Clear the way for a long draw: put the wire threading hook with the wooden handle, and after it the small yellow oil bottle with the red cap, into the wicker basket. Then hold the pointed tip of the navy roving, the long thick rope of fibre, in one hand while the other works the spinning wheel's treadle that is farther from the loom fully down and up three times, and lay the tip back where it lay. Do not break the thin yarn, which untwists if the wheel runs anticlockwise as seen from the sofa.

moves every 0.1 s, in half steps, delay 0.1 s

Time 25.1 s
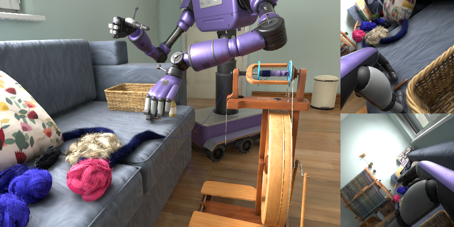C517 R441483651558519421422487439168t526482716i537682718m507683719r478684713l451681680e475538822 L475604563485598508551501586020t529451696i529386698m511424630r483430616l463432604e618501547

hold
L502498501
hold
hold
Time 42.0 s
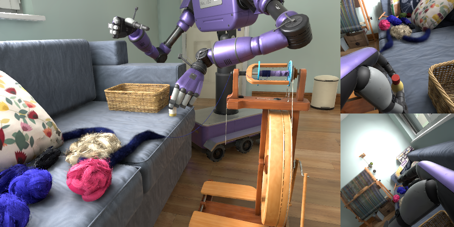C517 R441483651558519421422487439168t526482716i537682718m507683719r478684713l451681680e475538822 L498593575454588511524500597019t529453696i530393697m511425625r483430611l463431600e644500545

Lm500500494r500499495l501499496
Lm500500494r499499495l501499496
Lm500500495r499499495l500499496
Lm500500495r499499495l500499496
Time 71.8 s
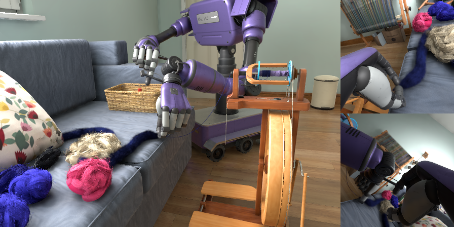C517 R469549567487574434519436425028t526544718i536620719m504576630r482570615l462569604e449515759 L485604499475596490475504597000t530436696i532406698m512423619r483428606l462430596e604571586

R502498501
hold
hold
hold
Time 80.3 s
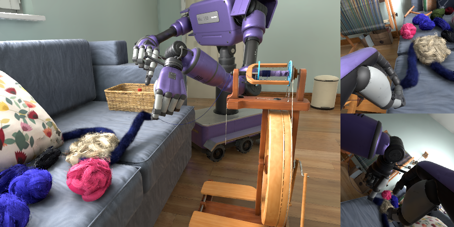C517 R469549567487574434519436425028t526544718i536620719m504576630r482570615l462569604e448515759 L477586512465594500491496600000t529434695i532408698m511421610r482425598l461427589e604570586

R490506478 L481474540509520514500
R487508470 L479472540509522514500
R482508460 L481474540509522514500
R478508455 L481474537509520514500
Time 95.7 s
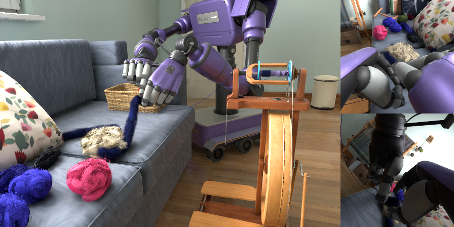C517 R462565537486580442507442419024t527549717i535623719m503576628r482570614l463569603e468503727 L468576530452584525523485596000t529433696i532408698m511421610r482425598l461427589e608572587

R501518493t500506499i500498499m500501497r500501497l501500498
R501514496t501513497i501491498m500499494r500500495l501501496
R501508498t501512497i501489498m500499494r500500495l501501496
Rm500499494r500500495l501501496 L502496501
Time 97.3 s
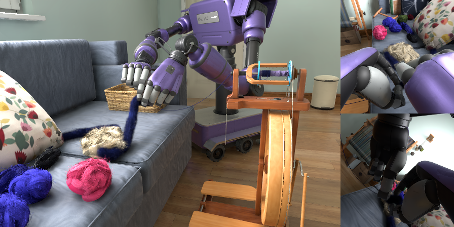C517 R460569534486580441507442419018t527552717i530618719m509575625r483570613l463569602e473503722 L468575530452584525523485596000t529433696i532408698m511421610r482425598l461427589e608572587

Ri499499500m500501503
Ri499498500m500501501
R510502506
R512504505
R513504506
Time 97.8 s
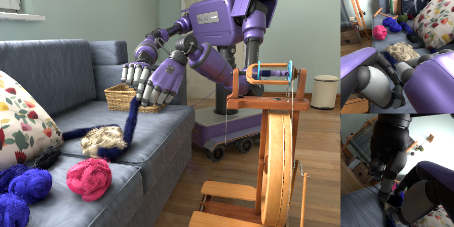C517 R461569534486580442507442419027t526545718i528620720m509576629r483570616l463568604e473503722 L468575530452584525523485596000t529433696i532408698m511421610r482425598l461427589e608572587

hold
Ri500498500m499500501
hold
Rt500506500i500495500
hold
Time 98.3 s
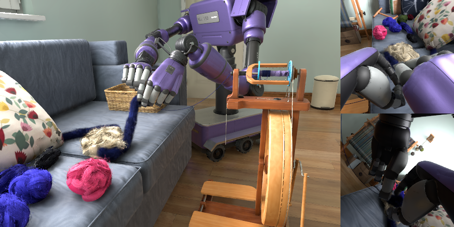C517 R461569534486580442507442419026t526545718i529620720m509575629r483570616l463568604e473504722 L468575530452584525523485596000t529433696i532408698m511421610r482425598l461427589e608572587

Rt500505500i500495500
Rt500505500i500495500
Ri501495499m499501501
Rt500504500i501494499
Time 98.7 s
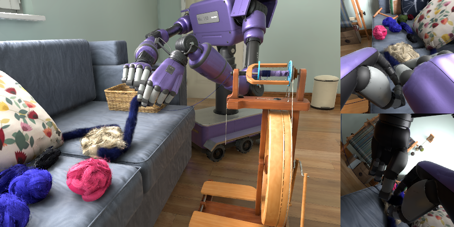C517 R461569534486580442507442419018t526551718i529616720m509575630r483570616l463568604e473504722 L468575530452584525523485596000t529433696i532408698m511421610r482425598l461427589e608572587

Rt500504500m498501500
Rt500504500
Rt500505500i501498500
Rt500505500i501498500m498500501
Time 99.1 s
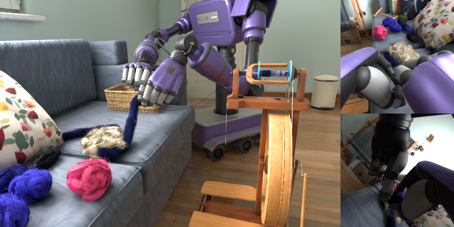C517 R461569534486580442507442419010t527557718i531611719m507576629r483570616l463568604e473504722 L468575530452584525523485596000t529433696i532408698m511421610r482425598l461427589e608572587

Rt499505500i501497500
Rt499500500i501497500
Rt500499500i501497500m498501500
Ri501496500
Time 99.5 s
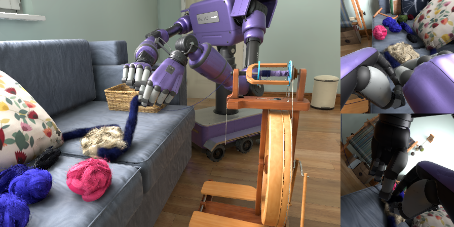C517 R461569534486580442507442419004t526562718i533609720m505576630r483570616l463568604e473504722 L468575530452584525523485596000t529433696i532408698m511421610r482425598l461427589e608572587

Ri501496500m498501500
Ri501496500
Ri501496500
R509502505i499495499m501500501
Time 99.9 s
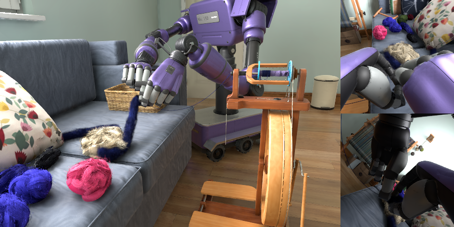C517 R461569534486580442507442419004t526560718i536605720m503576629r483571616l463568604e473504722 L468575530452584525523485596000t529433696i532408698m511421610r482425598l461427589e608572587

Ri497495499m502500501
Rt500504499i496498499m503500500
Rt501511497i497493497m503500497r500500497l501500497
Rt501516495i499487495m503499494r500500495l501501495
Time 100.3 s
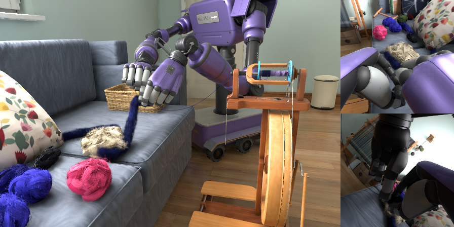C517 R461569534486580442507442419003t526561718i533603720m506576630r483570616l463568604e473504722 L467575530452584525523485596000t529433696i532408698m511421610r482425598l461427589e608572587

Rt502517495i500485495m502499494r500500495
Ri500485495m501500494r500500495l501501496
Rm501500494r500501495l501501496
Ri500486496m501500495r500501495l501501496
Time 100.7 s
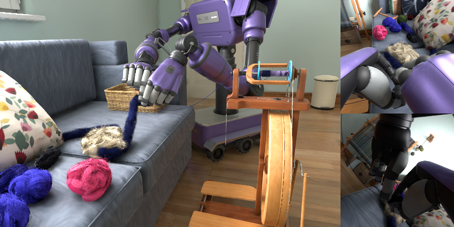C517 R461569533486580441507442419000t525564717i531601719m509576622r483570609l463570598e473504722 L467575530452584525523485596000t529433696i532408698m511421610r482425598l461427589e608572587

Ri500486496m501500495r500501495l500501496
Rm501500495r499501495l500501496
Ri500486495m501501495r499501495l500501496
Ri500486495m501501496r499501496l500501496
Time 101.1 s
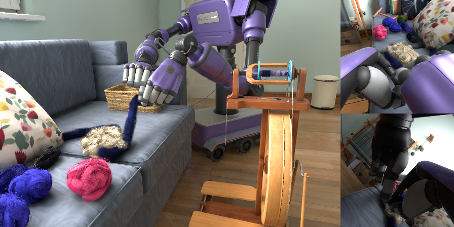C517 R461569533486580441507442419000t524564717i530601719m511576615r483572602l462571592e473504722 L467575530452584525523485596000t529433696i532408698m511421610r482425598l461427589e608572587

Rm501502497r500502497l500501497 Lt500495498i501506497
Rm500502497l500501498 Lt500499500i500501500l500500501
Rt504515496r499503499 Lt500501500i500499500l500500501
Rr499503499 Lt500502500i500497500l501500500
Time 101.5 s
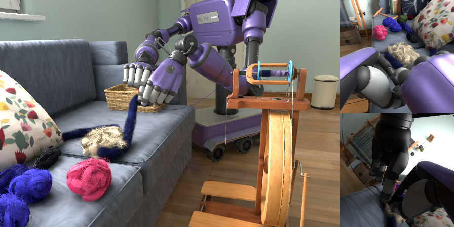C517 R461569533486580441507442419000t524564717i529601719m512578611r483573599l462573589e473504722 L467575530452584525523485596000t529434696i532408699m511421610r482425598l461427589e608572587

Lt500503499i500496499l501500500
Lt500507500i499490499m500501503r500501503l501501502
Lt500514499i498484499m500503507r501505506l501503506
Lt499517501i497481500m500502513r501503511l501504509
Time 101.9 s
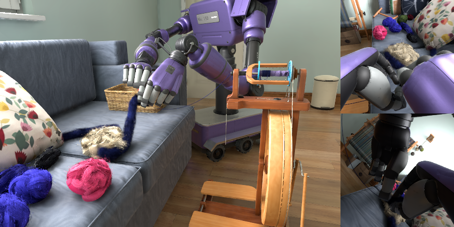C517 R461569534486580441507442419000t522565717i529600719m511579610r482576598l461573589e473504722 L468575530452584525523485596004t529441696i531399698m511422612r482426600l461428591e608572587

Lt499511501m500502513r501501507l500501504
Lt500504500m500500510r500501504l502503505
L503494500m499500506r499500504l502502505
L506490500r499500504
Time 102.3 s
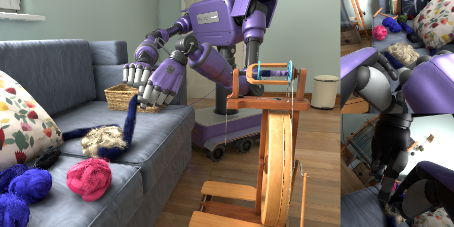C517 R461569534486580442507442419000t522565717i529600719m511579610r482576598l461573589e473504722 L468575530452584525523485596025t529454696i529383698m511424627r483429609l462432599e608572587

L511482496t500499500r500500504l501500503
R508500507 L517472493r500500503l500499502
L522460493r500500503
L532448496l500499501
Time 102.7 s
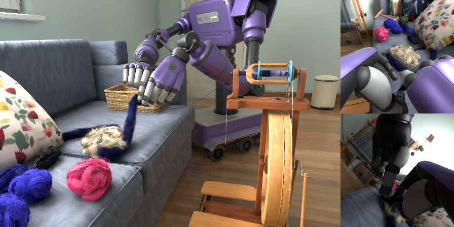C517 R461569533486580442507442419000t522565717i529600719m511579610r482576598l461573589e473504722 L470571529452584525523485596024t529453696i529382698m510424629r483429615l463432604e609572586

L541446501498500499500
L547458510495500496500
L554484520492498491500t501497500i501505500
L564510530486496485500
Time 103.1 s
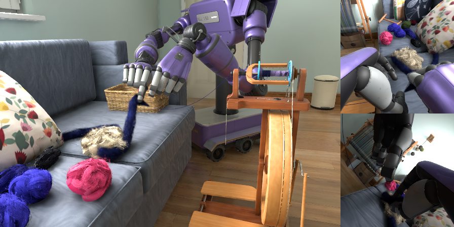C517 R461569534486580442507442419000t522565717i529600719m511579610r482576598l461573589e473503722 L479562530452585521521488597024t529453696i529383698m510424629r483429616l463432604e611570583

L572536536480496480500t500494500i500506500
L575556542476494476500t500497499i500502499r500500499e562512509
L574564543476494476500t500495499i500504498m500499497r500500497l501500497e566512510
L575562542474496478500t500501500i500502500m500499501r500501500l501500500
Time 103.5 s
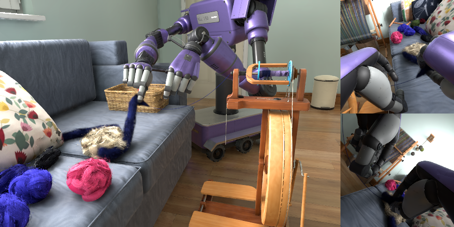C517 R461569534486580442507442419000t522565717i529600719m511579610r482576598l461573589e473503722 L495570536463593503515502599016t529448695i530387698m510424629r483429615l463432604e624573585

L578560541476498479500t500498500i500505499m500500499r500500499l500500499
L582558543473500479500t500500501i500501500m500500503r500500502l500500502
L585558545472500481500t500498500i500503499m500500501r500500499l501500500e579498513
L585554545473500482500t499500500i500500501m500499502r500500501l501500501e579494510
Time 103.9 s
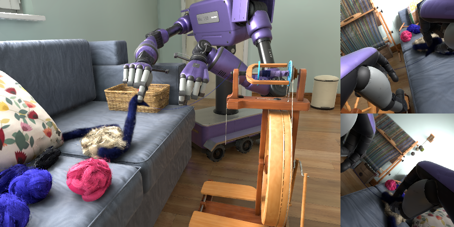C517 R461569534486580442507442419000t522565717i529600719m511579610r482576598l461573589e473503722 L513583543476595481513523596013t529446696i530389698m511425629r483430615l463432604e643576590

L587552544473502482500t499500500e579490513
L591550545472504483500t500501500e588484515
L594548547472506486500i500501499e593478515
L592544546474508488500e590472512
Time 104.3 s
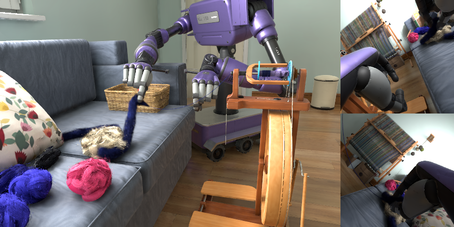C517 R461569534486580442507442419000t522565717i529600719m511579610r482576598l461573589e473503722 L532592552484590459518543588014t529446696i530389699m511424629r483430616l463432604e665573594

L592538546475508489500e587466510
L597532547477510490500e590456507
L603528550478512492500e591446502
L604524551480512493500e586438498
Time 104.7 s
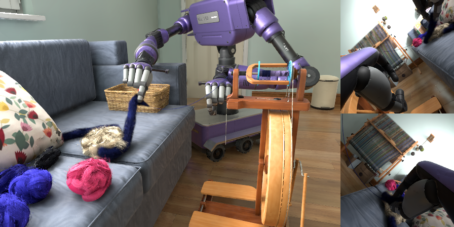C517 R461569534486580442507442419000t522565717i529600719m511579610r482576598l461573589e473503722 L552599561485580442527559576014t529447696i530389698m511424629r483430616l463432604e688564596

L603518550481512494500e576436495
L600510547483512496500e565436493
L597504547486510495500e557438489
L600496547487510497500e552432487
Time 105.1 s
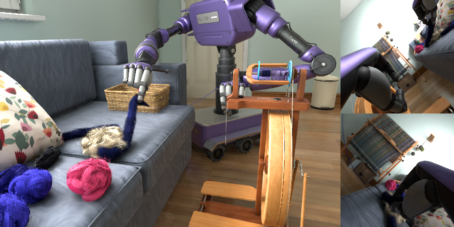C517 R461569534486580442507442419000t522565717i529600719m511579610r482576598l461573589e473503722 L572600571479571433535570562014t529447696i530389698m511424629r483430616l463432604e708546594

L595494546490510496500e544434486
L584496541493510496500e530446489
L566496531493506496500e521466497
L547496519494502498500e511484502
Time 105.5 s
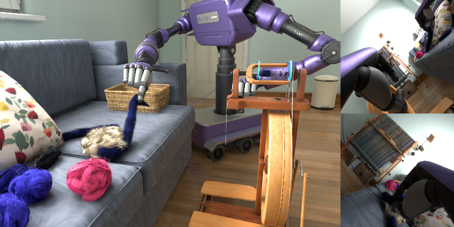C517 R461569534486580442507442419000t522565717i529600719m511579610r482576598l461573589e473503722 L590598580472566430541574553014t529447696i530389698m511424629r483430616l463432604e719529590

L529498512497500497500e502498504
hold
hold
hold
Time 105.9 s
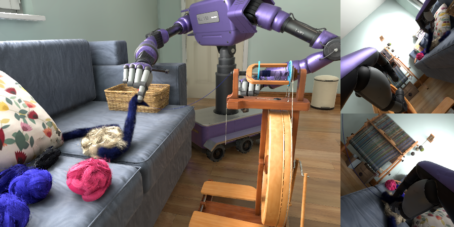C517 R461569534486580442507442419000t522565717i529600719m511579610r482576598l461573589e473503722 L595598583471564429542575551014t529447696i530389698m511424629r483430616l463432604e722524589

hold
Lt505498501i499496502m500500502
Lt538481503i498472511m499502520r500500504l500500501
Lt571449489i498416506m496456576r497489554l500502519
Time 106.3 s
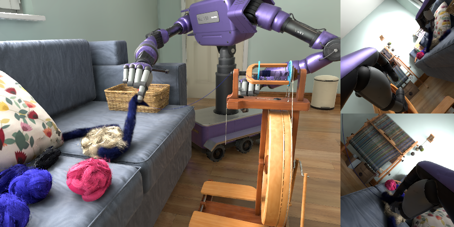C517 R461569534486580442507442419000t522565717i529600719m511579610r482576598l461573589e473503722 L595598582472565429542575551014t534445697i529386700m511424632r483430616l463432604e722525590

Lt574421464i510384480m494366579r489420594l488469566
Lt539409442i513410467m498316515r478338555l470396568
Lt497425446i515460476m501365466r486344495l463362518
Lt480456467i510484486r501418468l480397474
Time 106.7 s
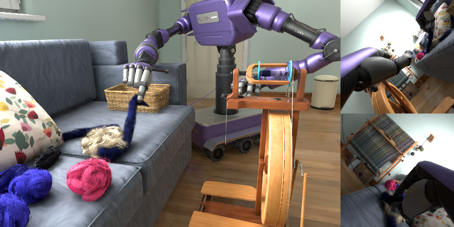C517 R461569534486580442507442419000t522565717i529600719m511579610r482576598l461573589e473503722 L595598582472564429542575551059t620363662i537268687m505287715r467339712l449390678e722525590

Lt486485490i504494496m501498497r506476481l497468481
Lt497510509i491529525m499536525r505502502l502499499
Lt492536522i483587549m499615534r505572532l503528517
Lt475559521i487635539m502666477r510651505l517598517
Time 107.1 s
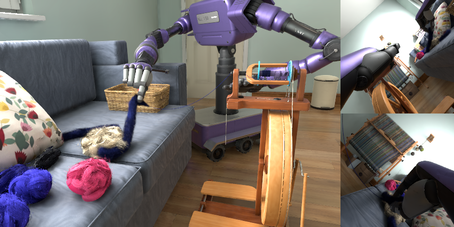C517 R461569534486580442507442419000t522565717i529600719m511579610r482576598l461573589e473503722 L595598582472565429543575551033t600328639i538275695m507264703r469261684l430297660e722525590

Lt453572504i496619511m504633428r512651437l528629467
Lt452563491m506557428r508581411l524593428
Lt467539491i502526494m502511469r503519442l516530442
Lt486515495i500506499m500502493l504503479
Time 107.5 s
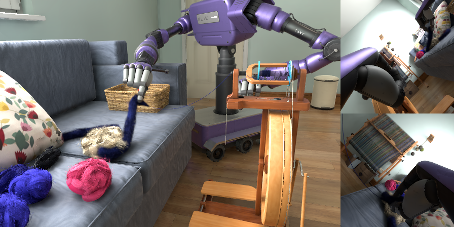C517 R461569534486580442507442419000t522565717i529600719m511579610r482576598l461573589e473503722 L595598583473565429543574552000t549413648i530410719m511423641r482428627l460432618e722525590

Lt496503497i500504499m500501496r500501493l501499492
Lt497502497m500501496r500500497l500499494e500506506
Lm500501496e513506525
Lt498501497i500502499m500501496e521508540
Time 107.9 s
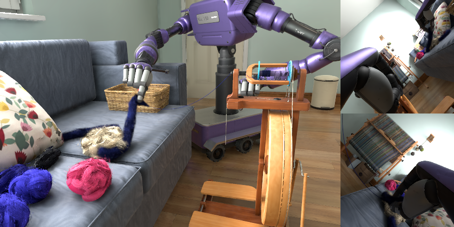C517 R461569534486580442507442419000t522565717i529600719m511579610r482576598l461573589e473503722 L595598582472565429543575551000t539422642i530415718m511425636r482430616l461432605e722525590

Lt498501498m500499495e524508545
Le525508551
Le523508552
Li500501500e523508552
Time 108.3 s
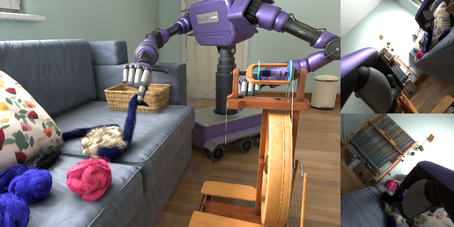C517 R461569534486580442507442419000t522565717i529600719m511579610r482576598l461573589e473503722 L595598582473565429543574552000t536423640i530416718m511424630r482430616l461432605e728525599

Le522508554
Li500501500e521508555
Le518510558
Li500499500e518510561
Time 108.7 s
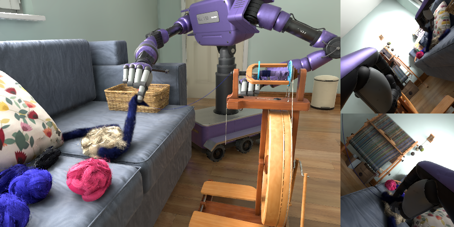C517 R461569534486580442507442419000t522565717i529600719m511579610r482576598l461573589e473503722 L595598582473565429543574552000t536423640i530417718m511424630r482430616l461432605e734524611

Le517510563
Le514510560
Li499497501e510512562
Le509512563
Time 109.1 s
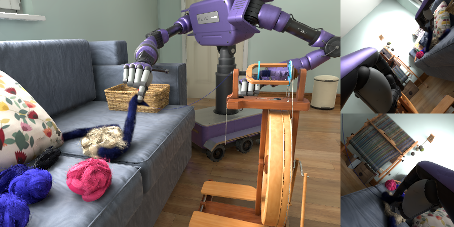C517 R461569534486580442507442419000t522565717i529600719m511579610r482576598l461573589e473503722 L595598582473565429543574552000t536424641i531420717m511424630r482430616l461432605e738524624

Le507512565
Le506512566
Le503514566
Le500514567
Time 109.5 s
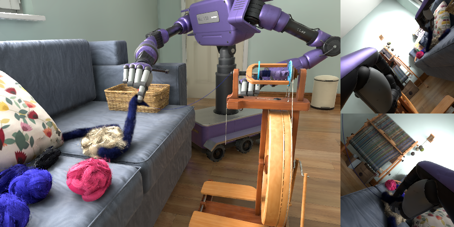C517 R461569534486580442507442419000t522565717i529600719m511579610r482576598l461573589e473503722 L595598582473565429543574552000t536424641i530418717m511424630r482430616l461432605e741524638

Le498514570
Le496514568
Le495514567
Le490516566
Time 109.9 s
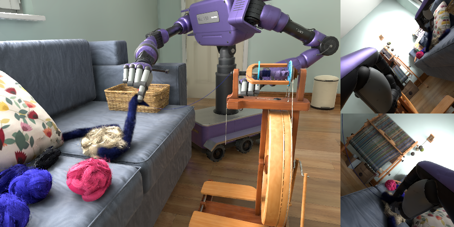C517 R461569534486580442507442419000t522565717i529600719m511579610r482576598l461573589e473503722 L595598582473565429543574551000t536424641i530418717m511424630r482430616l461432605e743524653

Le488516569
Le486516568
Le483516568
Le481518568
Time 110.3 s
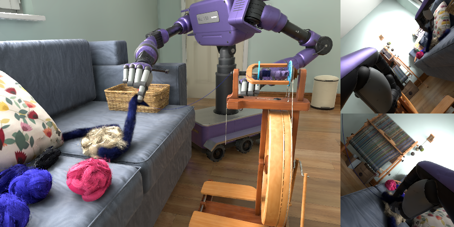C517 R461569534486580442507442419000t522565717i529600719m511579610r482576598l461573589e473503722 L595598582473565429543574551000t536423641i530418717m511424630r482430616l461432605e742525667

Le478518568
Le479516567
L509506502e486514525
L516516503e495512488
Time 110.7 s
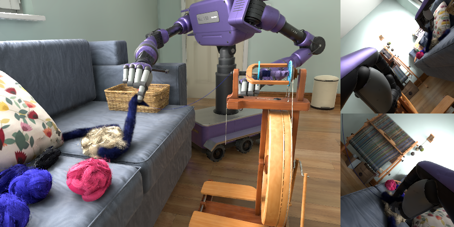C517 R461569534486580442507442419000t522565717i529600719m511579610r482576598l461573589e473503722 L595598582473565429543574551000t536423641i530418717m511424630r482430616l461432605e739525681

L529536504
L544556504
L559572506
L564584506
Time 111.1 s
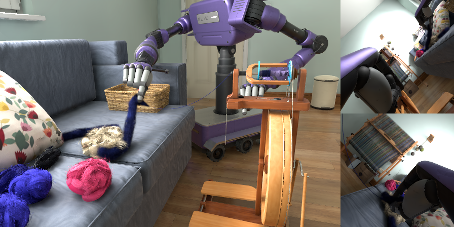C517 R461569534486580442507442419000t522565717i529600719m511579610r482576598l461573589e473503722 L602607583471564429542575551000t536423641i530418717m511424630r482430616l461432605e741523677

L564586506
L564584506
L561584503
L559586499
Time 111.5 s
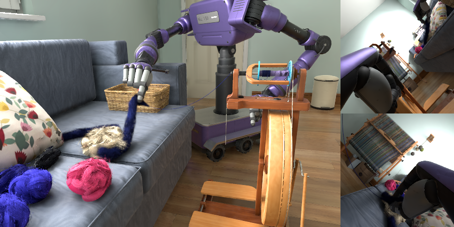C517 R461569534486580442507442419000t522565717i529600719m511579610r482576598l461573589e473504722 L616625585470563429542576550000t536423641i530418717m511424630r482430616l461432605e742524671

L552588487e484534491
L542588476e478542489
L527586463e473550482
L516586451
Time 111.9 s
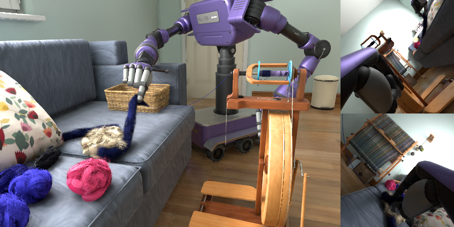C517 R461569534486580441507442419000t522565717i529600719m511579610r482576598l461573589e473504722 L626643581470563428542577549000t536423641i530418717m511424630r482430616l461432605e739530666

L510586445
L509584444
L510584445
L510582445e459554474
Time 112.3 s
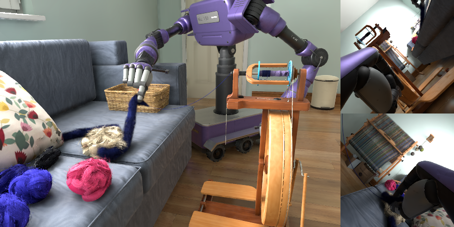C517 R461569534486580441507442419000t522565717i529600719m511579610r482576598l461573589e473504722 L628662570470563428542577549000t536423641i530418717m511424630r482430616l461432605e732543658

L506570447
L501552448
L495526445
L491506444
